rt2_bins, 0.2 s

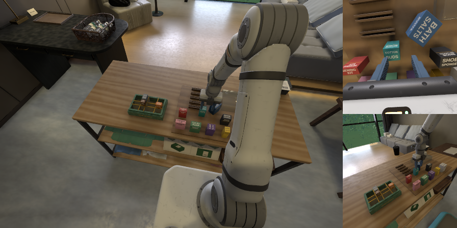R 537 57 99, 0 0 -100, -4 -100 0, 51. Base. Camera -5 164 769, 56 11 -82, 19 -98 0

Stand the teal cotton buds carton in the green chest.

0 133 136 127 128 128 128 138 128 128 128
